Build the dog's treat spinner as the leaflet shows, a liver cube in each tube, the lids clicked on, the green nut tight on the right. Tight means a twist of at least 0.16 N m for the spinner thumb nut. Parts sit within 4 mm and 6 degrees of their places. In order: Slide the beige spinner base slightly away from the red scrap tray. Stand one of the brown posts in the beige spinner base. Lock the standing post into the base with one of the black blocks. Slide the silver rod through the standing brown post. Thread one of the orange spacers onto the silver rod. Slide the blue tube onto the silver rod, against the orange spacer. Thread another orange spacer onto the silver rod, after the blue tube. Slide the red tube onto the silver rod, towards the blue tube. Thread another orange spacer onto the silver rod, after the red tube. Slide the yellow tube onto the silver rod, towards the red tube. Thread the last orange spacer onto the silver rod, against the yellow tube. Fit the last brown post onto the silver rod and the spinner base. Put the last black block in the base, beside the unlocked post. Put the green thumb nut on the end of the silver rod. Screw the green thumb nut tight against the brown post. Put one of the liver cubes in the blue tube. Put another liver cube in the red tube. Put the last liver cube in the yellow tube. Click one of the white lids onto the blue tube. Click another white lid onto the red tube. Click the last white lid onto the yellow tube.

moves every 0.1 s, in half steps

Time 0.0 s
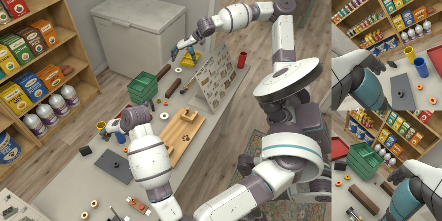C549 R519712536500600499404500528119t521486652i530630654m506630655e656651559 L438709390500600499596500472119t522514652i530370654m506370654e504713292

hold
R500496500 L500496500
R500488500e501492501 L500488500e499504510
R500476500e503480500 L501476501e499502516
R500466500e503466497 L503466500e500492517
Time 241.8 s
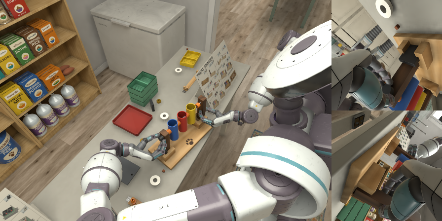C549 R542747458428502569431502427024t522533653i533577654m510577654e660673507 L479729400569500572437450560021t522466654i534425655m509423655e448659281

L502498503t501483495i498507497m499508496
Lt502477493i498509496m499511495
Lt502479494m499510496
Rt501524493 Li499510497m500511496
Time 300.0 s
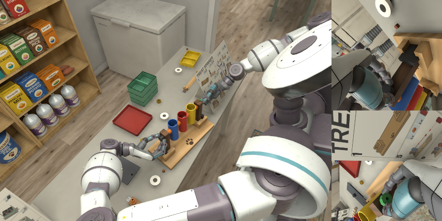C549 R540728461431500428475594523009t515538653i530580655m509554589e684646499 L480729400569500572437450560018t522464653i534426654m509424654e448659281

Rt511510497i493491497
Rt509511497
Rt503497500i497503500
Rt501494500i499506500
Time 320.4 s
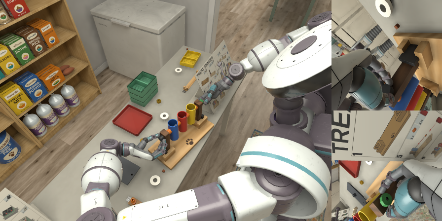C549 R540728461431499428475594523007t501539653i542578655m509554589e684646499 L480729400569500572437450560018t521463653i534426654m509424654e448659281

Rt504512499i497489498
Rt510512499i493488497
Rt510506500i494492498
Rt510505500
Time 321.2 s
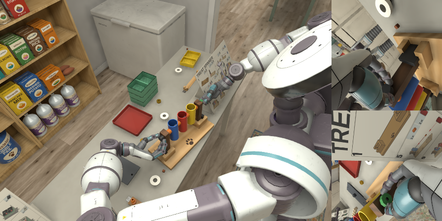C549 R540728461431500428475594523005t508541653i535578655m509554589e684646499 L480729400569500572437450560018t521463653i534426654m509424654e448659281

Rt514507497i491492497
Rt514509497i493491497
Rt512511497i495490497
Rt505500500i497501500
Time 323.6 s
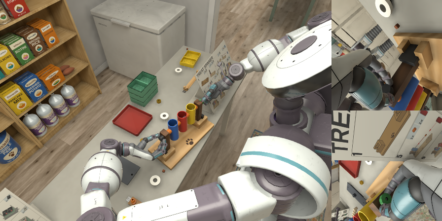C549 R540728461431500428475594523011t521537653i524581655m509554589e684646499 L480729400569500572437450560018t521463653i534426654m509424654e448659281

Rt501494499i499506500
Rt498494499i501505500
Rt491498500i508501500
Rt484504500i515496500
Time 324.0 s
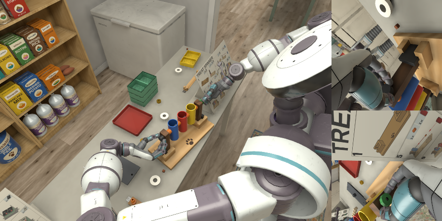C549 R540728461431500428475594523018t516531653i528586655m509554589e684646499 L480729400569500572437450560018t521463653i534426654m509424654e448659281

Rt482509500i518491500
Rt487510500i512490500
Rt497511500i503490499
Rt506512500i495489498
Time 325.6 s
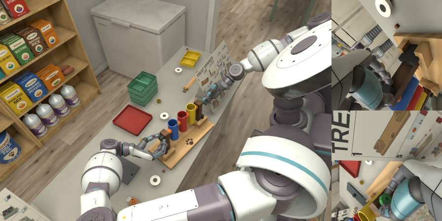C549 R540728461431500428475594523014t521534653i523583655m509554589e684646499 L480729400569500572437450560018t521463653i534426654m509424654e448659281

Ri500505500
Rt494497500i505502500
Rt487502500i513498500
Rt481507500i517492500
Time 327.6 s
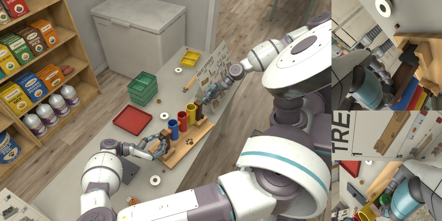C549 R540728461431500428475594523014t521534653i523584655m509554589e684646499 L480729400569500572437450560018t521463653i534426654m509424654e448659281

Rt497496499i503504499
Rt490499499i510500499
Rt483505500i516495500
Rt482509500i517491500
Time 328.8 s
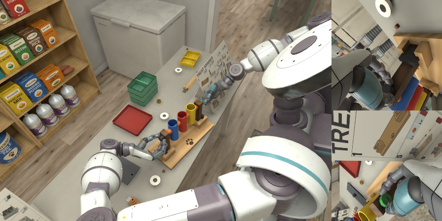C549 R540728461431500428475594523002t507543653i537575655m509554589e684646499 L480729400569500572437450560018t521463653i534426654m509424654e448659281

Rt513505498i492494497
Rt514506498i492494497
Rt515508498i492493497
Rt515509498i493492498
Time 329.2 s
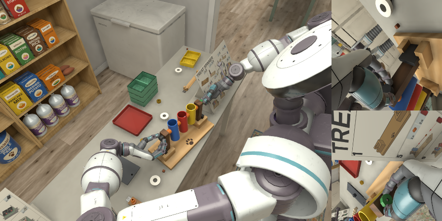C549 R539728461431500428475594523008t511538652i527579654m509554589e684646499 L480729400569500572437450560018t524464653i534426654m508426654e448659281

Rt515510498
Rt510497500i497504500
Rt508494500i499507500 Lt496479493m500507497
Rt504495500i500507500
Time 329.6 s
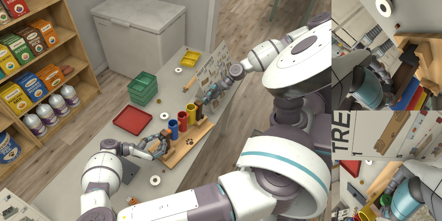C549 R540728461431500428475594523016t520533653i524585655m509554589e684646499 L480729400569500572437450560018t523463653i534426654m508425654e448659281

Rt495498500i506503500
Rt486503500i513497500
Rt482509500i517492500
Rt486511500i514490500
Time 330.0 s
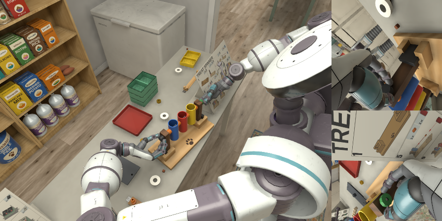C549 R540728461431499428475594523011t505536653i539581655m509554589e684646499 L480729400569500572437450560018t521463653i534426654m509424654e448659281

Rt495511500i505490499
Rt504511499i497489498
Rt509512499i493488497
Rt510507500i494492498
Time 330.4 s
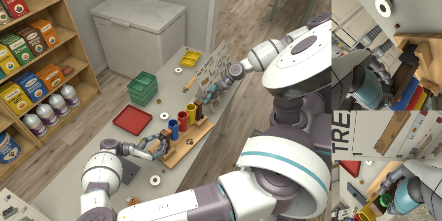C549 R540728461431499428475594523000t503544653i540573655m509554589e684646499 L480729400569500572437450560018t521463653i534426654m509424655e448659281

Rt511506500 Lm500511496
Rt511505499i494493497
Rt512505499i493494497
Rt514506498i492494497
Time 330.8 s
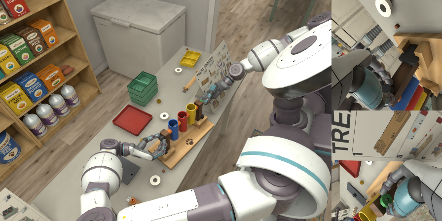C549 R540728461431500428475594523003t504541652i536576655m509554589e684646499 L480729400569500572437450560018t522463653i534426654m509425654e448659281

Rt516506498i492494497
Rt517508498i492494498
Rt517509498i493493498
Ri494492498
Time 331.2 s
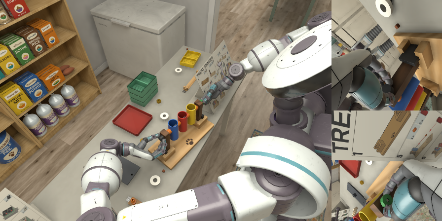C549 R540728461431500428475594523009t512537653i527579655m509554589e684646499 L480729400569500572437450560018t524464653i534426654m509426654e448659281

Rt511510498i497492498 Lt497479493m500508497
Rt508504499i498498499
Rt508496500i499505500
Rt508495500i499507500
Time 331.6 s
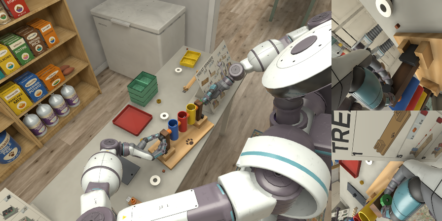C549 R540728461431500428475594523014t518534653i524583655m509554589e684646499 L480729400569500572437450560018t523463653i534426654m509425654e448659281

Rt505496500
hold
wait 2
Rm500500501
Rt500499501i499500500m500500504
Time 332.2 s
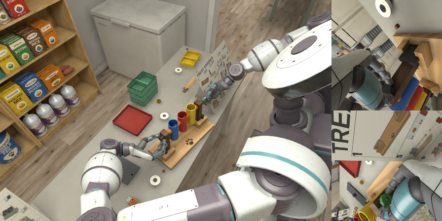C549 R540728461431499428475594523019t521531653i523587655m509554589e684646499 L480729400569500572437450560018t520463653i534426654m509424655e448659281

hold
Rt500500501i499498500
Rt500504500i500495500
Rt500506500i501494500 Lm500511495
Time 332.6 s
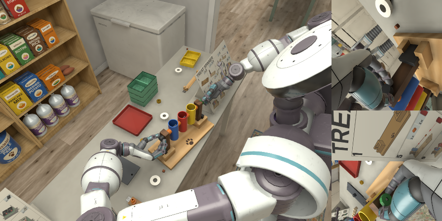C549 R540728461431499428475594523018t521531654i522585655m509554593e684646499 L480729400569500572438450560018t520463653i534426654m509424655e448659281

Rt500506500i500497500
R500498500t500505500i500500499 Lt501478493i498510497
Rt501504499i501493499
Rt501513496i502483496m500500497
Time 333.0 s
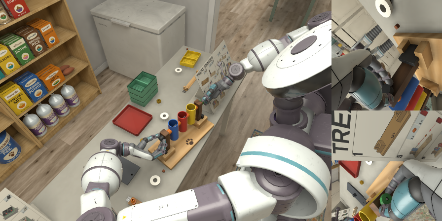C549 R540728461431499428475594523013t521536654i523585655m509554593e684646499 L480729400569500572438450560018t520463653i534426654m510424654e448659281

Rt502521493i504474493m500499496
Rt503525492i505472491
R500500500m500500496
Rm500500496 Lt503474491i498511496m498514494
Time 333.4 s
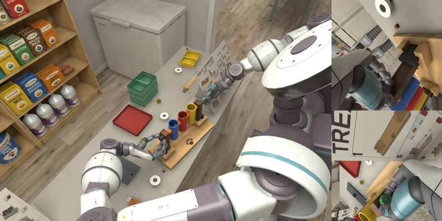C549 R540728461431500428475594523011t521537653i524582655m509554588e684646499 L480729400569500572438450560018t519463653i534427654m510423655e448659281

Rm500500496 Lt504472490i497513495m498516493
Rt503525492m500500496
Lt505472490
R500500500499500498500m500500496
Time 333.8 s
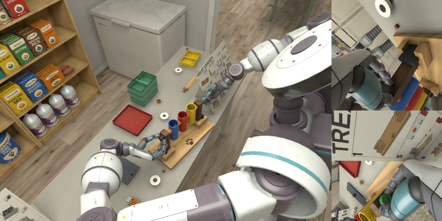C549 R540728461431500428475594523011t521537653i524582655m509554583e684646499 L480729400569500572438450560017t519463653i533427654m509423655e448659281

R500500500493502493500
R500500500486502485500m500501497
R500498500484500482500
R500498500483500480500
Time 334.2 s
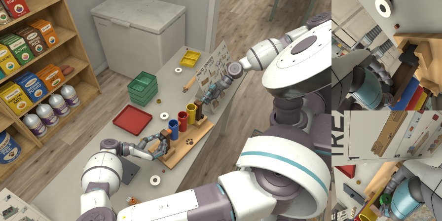C549 R540728461430500428484597516011t520537653i524581655m509555580e683646500 L480729400569500572438450560017t519463653i533427654m509423654e448659281

R500498500481500481500m500501499 Lt505477493i498510497m500513495
R500500500481500481500 Lt504480494i499509497m500512495
R500500500481498481500 Lm500511496
R500500500482498483500t508525492
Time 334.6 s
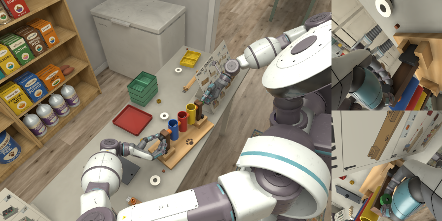C549 R540728461430500428498600502011t518537653i525581655m509556579e681648501 L480729400569500572437450560018t522463653i534426654m509424654e448659281

R500500500488500489500 Lt501478493i498510496
Lt501475492i497512496m499512495
Lt501472490i497513495m499513494
Lt501471490i497514495
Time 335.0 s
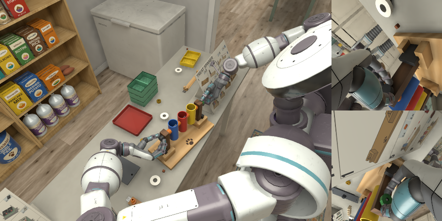C549 R540728461430500428503600497011t518537653i525581655m509556579e680648501 L480729400569500572437450560017t523463653i533426654m509425654e448659281

hold
R499498503496500498500t510525492
R499498503495500496500
R500500500494500494500
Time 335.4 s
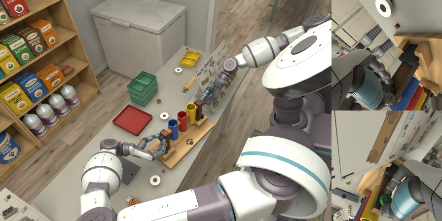C549 R539728461430500428504600496011t519537653i525581655m509556579e680649501 L480729400569500572437450560017t523463653i533426654m509425654e448659281

R500500500494500494500
hold
hold
R500500500499498498500t511525492
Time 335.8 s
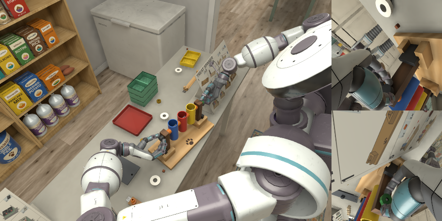C549 R539728461430500428506600494011t519537653i525581655m509556579e679649502 L480729400569500572437450560017t524463653i533426654m509425654e448659281

Lt499471490
hold
hold
Rt507514496i501486496
Rt501501500i500499500
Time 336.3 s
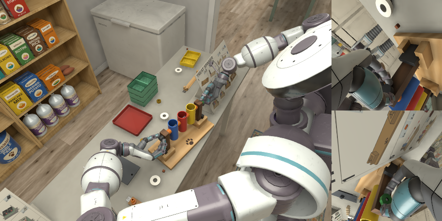C549 R539728461431500428507600494011t519537653i525581655m509556579e679649502 L480729400569500572437450560017t524463653i533426654m509425654e448659281

Rt500499500i500501500
hold
Rt500499500i500500499
Ri500500499 Lt499472490
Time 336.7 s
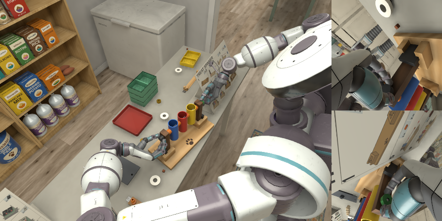C549 R539728461431500428507600493014t519535653i525583655m509556579e679649502 L480729400569500572437450560017t522463653i533426654m509425654e448659281

Rt501495500i500504500
Rt501494500i498506500m500499506
Rt502495500m500500507
Ri498501500m500500507
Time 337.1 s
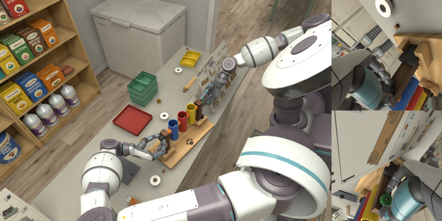C549 R539728461431500428507600493020t520531653i524588655m509555582e679649502 L480729400569500572437450560017t520463653i533426654m509424654e448659281

Rm499500507
Rt501499500m499499506
Rm500499505
Rm500500503
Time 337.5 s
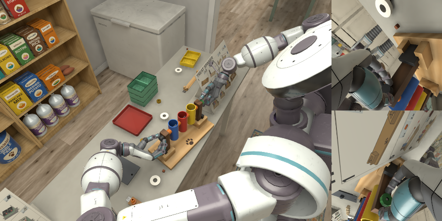C549 R539728461431500428507600493022t521529653i523588655m508554591e679649502 L480729400569500572437450560017t520463653i533426654m509424654e448659281

R503500501505500504500
R503500501514500515500
R502500499524500527500
R500500500534500535500
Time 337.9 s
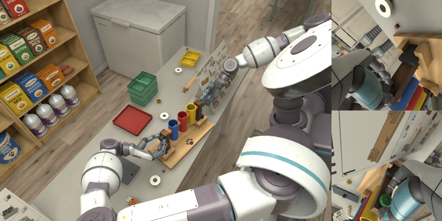C549 R540728461431500428500600500022t521529653i523588655m508554592e681648501 L480729400569500572437450560017t520463653i533426654m509424654e448659281

R500498500534500535500
R500500500528502529500
R502500499519502519500
R500500500511502510500
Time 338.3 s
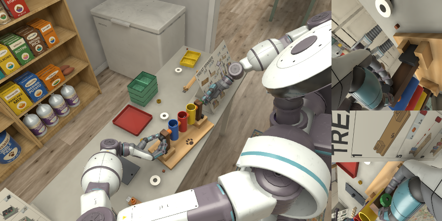C549 R539728461431500428477595522022t521529653i523588655m508554592e684646499 L480729400569500572437450560017t520463653i533426654m509424654e448659281

R500500500
Lt502472490m499515493
hold
Rt500503500i500496500
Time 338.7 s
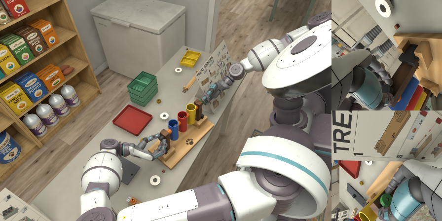C549 R539728461430501428476594524022t521529653i523588655m508554592e684645499 L480729400569500572437450560017t520463653i533426654m508424654e448659281

Rt500504500i500495500
Rt500504500i500494500
Rt500504500i500499500
Rt500503500
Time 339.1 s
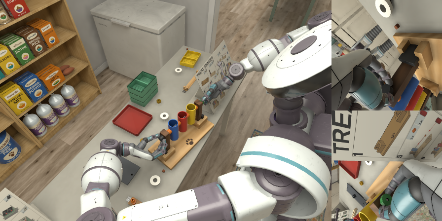C549 R539728461430500428476594524016t522533653i523584655m508554592e684645499 L480729400569500572437450560017t520463653i533426654m508424654e448659281

Rt500503500
Rt500503500
Rt499500500i500497499
Rt500503499i501493498m500500499
Rt500504499i501492499m500499496
Ri501493499
Rt501505499m500500496
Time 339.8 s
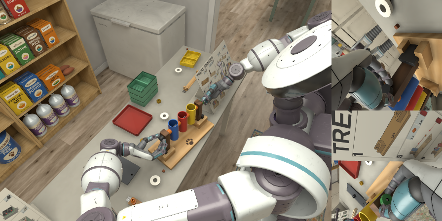C549 R539728461430500428476594524013t521535653i523583655m509554589e684645499 L480729400569500572437450560017t520463653i533426654m508424654e448659281

Rm500500496
Rm500500496
Rm500500496
Ri501493499m500500496
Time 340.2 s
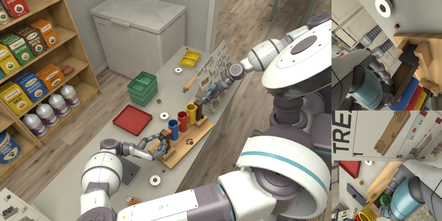C549 R539728461430501428476594524013t522535653i523583655m509554585e684645499 L480729400569500572437450560017t520463653i533426654m508424654e448659281

Rt500506499m500500496
Ri501493498m500500496
Rm500501497
hold
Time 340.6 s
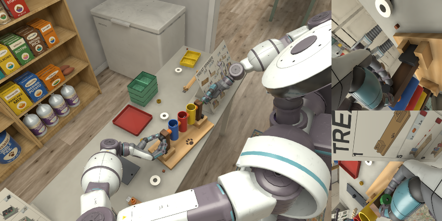C549 R539728461430500428476594524013t522536653i523583655m509555579e684645499 L480729400569500572437450560017t520463653i533426654m508424654e448659281

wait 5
Lt503472490
hold
hold
Rt501506499i501494499m500500501
Rt500496500i500504500m500500503
Rt498495500i502505500m500500504
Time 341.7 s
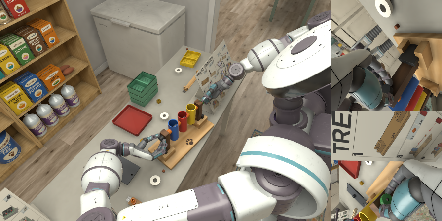C549 R539728461430500428476594524015t522534653i523585655m509555581e684645499 L480729400569500572437450560017t521463653i533426654m508424654e448659281

Rt492497500i508503500m500500504
Rt484503500i514497500
Rt481509500i517491500m500500502
Rt486510500i513490500m500500502
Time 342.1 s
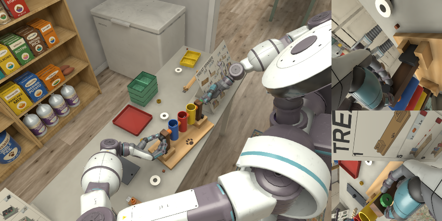C549 R539728461430500428476594524011t504537653i540581655m509555585e684645499 L480729400569500572437450560017t521463653i533426654m508424654e448659281

Rt496511500i504490499
Rt506512499i497489498m500500502
Rt510513499i493488497
Rt511507500i495493498
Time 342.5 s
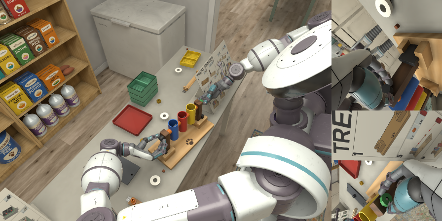C549 R539728461430500428476594524000t503545653i540573654m509555587e684645499 L480729400569500572437450560017t521463653i533426654m508424654e448659281

Ri494494498
Rt511505499
Rt512505498i493495497m500500501
Rt514506498i492495497
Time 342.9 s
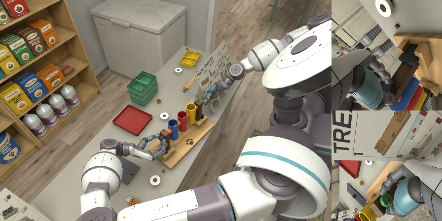C549 R539728461430500428476594524003t505541653i536576654m509555587e684645499 L480729400569500572437450560017t524463653i533426654m508426654e448659281

Rt516506498i492495497
Rt518508498i492495498 Lt498472490m500512495
R501500502497498499500t518509498i493494498
Rt518510498i494493498
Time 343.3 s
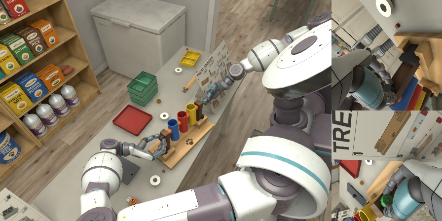C549 R539728461431500428475594524010t511537652i527580654m509555588e684646499 L480729400569500572437451560016t528463653i533426654m508427654e448659281

Rt512509498i496493498 Lt493472490
Rt511503499i498499499
Rt510496500i498507500 Lt490472490m501510495
Rt508496500i498508500
